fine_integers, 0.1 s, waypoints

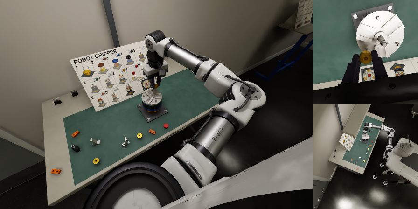R 712 -202 1016, 0 -1 -100, -19 98 0, 24. Base. Head -21 51. Camera 241 -27 1471, 59 -22 -78, -36 -93 0
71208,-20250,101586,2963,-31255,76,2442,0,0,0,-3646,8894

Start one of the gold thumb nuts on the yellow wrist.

71183,-20155,100874,2981,-31285,67,81,-4,-10,-3,-3598,8892
